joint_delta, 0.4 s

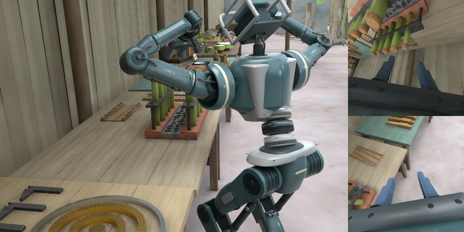R joints 135 73 -96 104 -101 90 -143, 483 -427 1138, 70 -20 -68, -21 -98 6, 50. L joints 153 66 -84 137 -69 101 -107, 294 232 1137, 72 1 -70, -1 100 0, 50. Torso joints 262. Base. Camera -1023 1050 1350, 81 -50 -30, -53 -84 -5

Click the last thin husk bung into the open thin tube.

done
